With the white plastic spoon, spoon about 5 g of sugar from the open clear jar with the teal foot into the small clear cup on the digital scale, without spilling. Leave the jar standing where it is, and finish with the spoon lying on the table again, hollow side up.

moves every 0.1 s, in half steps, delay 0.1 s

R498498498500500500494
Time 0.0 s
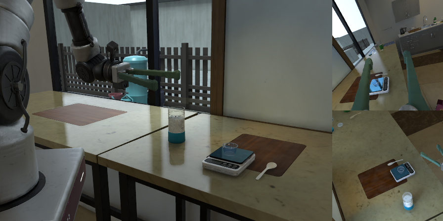C514 R501525442585509448447511416096e424446437

R512506501497498510500
R534520507494494524489
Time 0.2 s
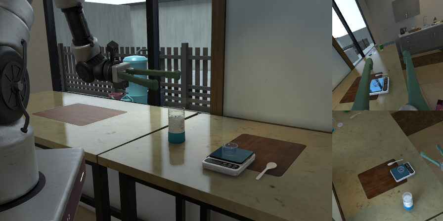C514 R502526442585510448447509416090e425446437

R550528506493492534500
R554530505493490536494
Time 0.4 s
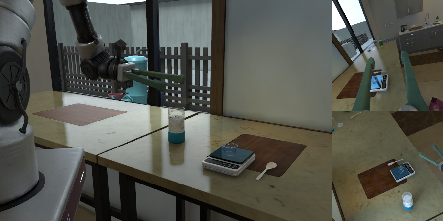C514 R508529443584520450449500414083e430444435

R550530504495488536500
R548530502497486536493
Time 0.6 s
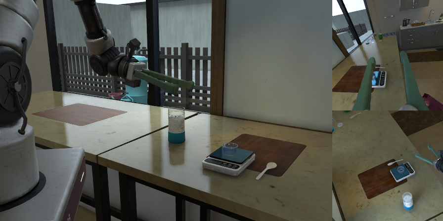C514 R515533444583532454455489411073e434442432

R548532498499486536500
R546532498501484534494
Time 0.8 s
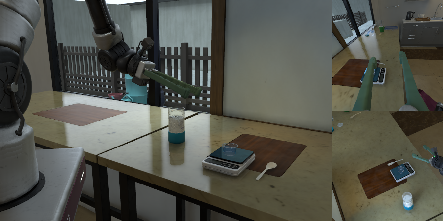C514 R520536443581540457460484410070e439439428

R546532498505482535500
R545532496505482535493
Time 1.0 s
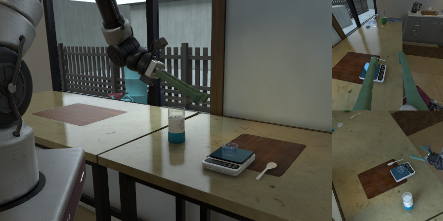C514 R525540443577551462468480407064e444437423

R545532494507480533500
R545534494509478531494
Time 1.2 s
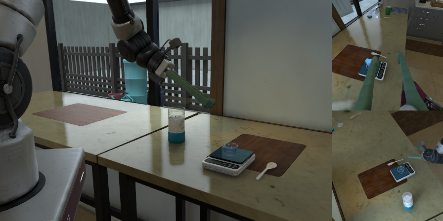C514 R531544443573561469477479405057e448435419

R543534492510478529500
R541534491512476529494
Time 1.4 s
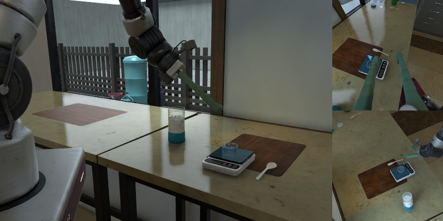C514 R536547442568570477487480403051e453434414

R541534491514474527500
R541534489514474525493
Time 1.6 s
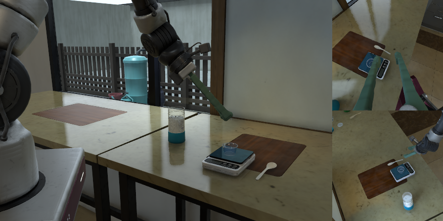C514 R541551441562577487499484401045e457433409

R537534489514472521500
R535536491515470517494
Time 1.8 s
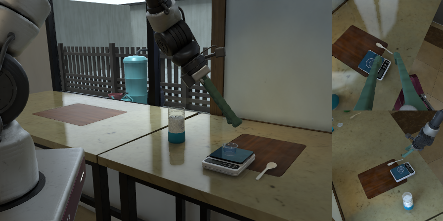C514 R546555440556583497510489401038e463433404

R533540491515468515500
R531540491515466513493
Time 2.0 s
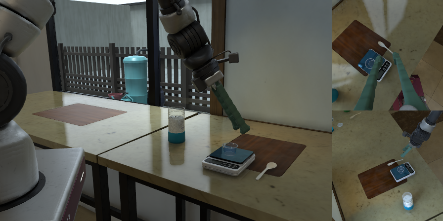C514 R550559439551586507523495403032e468434400

R529538492515466507500
R525540492516464503494
